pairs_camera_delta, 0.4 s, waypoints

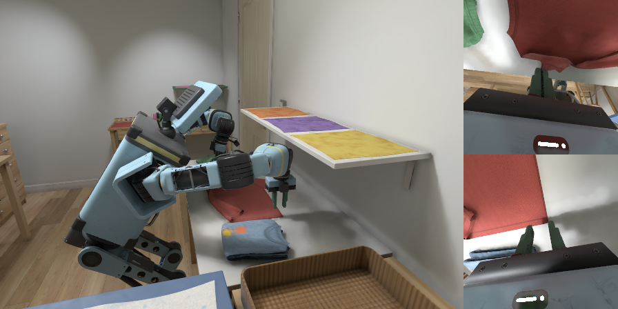R 193 203 1069, 2 94 33, 98 -8 17, 30. L -89 53 1316, -28 91 29, 11 33 -94, 2. Base. Camera 598, -1 -95 -33

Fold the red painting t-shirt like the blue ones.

R: position x=+0 y=+0 z=+0 | L: position x=+42 y=+19 z=+12 rotation rx=+0.1 ry=+0.2 rz=-0.6 grip=+1 | base forward=+0 left=+0 turn_left=+0.0
